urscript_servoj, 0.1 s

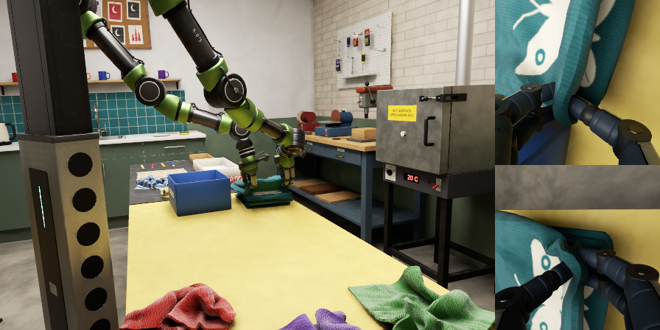R joints 11 27 38 71 -59 65, 668 -201 900, 31 25 -92, -40 -84 -37, 1, tips 0 -10 144, 12 8 146, -12 8 145. L joints -41 31 40 14 -57 93, 541 -128 895, 38 28 -88, -38 -82 -43, 2, tips 0 -3 141, 12 -22 145, -12 -20 146. Torso joints 836. Base. Camera -535 -1055 1227, 74 65 -17, 65 -76 -4
servoj([0.1911, 0.4670, 0.6636, 1.2467, -1.0292, 1.1337]) # right
rq_move(253) # right
set_thumb([0.000, -0.010, 0.144]) # right
set_index([0.012, 0.008, 0.146]) # right
set_middle([-0.012, 0.008, 0.145]) # right
servoj([-0.7238, 0.5335, 0.6931, 0.2403, -0.9889, 1.6242]) # left
rq_move(252) # left
set_thumb([0.000, -0.003, 0.141]) # left
set_index([0.012, -0.022, 0.145]) # left
set_middle([-0.012, -0.020, 0.146]) # left
set_torso([0.836])
set_base([0.000, 0.000, 0.0000])

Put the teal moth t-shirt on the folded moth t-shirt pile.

servoj([0.1916, 0.4700, 0.6570, 1.2484, -1.0286, 1.1290]) # right
rq_move(255) # right
set_thumb([0.000, 0.013, 0.131]) # right
set_index([0.012, -0.012, 0.136]) # right
set_middle([-0.012, -0.010, 0.136]) # right
servoj([-0.7272, 0.5403, 0.6811, 0.2415, -0.9827, 1.6272]) # left
rq_move(255) # left
set_thumb([0.000, -0.020, 0.130]) # left
set_index([0.012, -0.008, 0.140]) # left
set_middle([-0.012, -0.002, 0.139]) # left
set_base([0.000, 0.000, 0.0001])
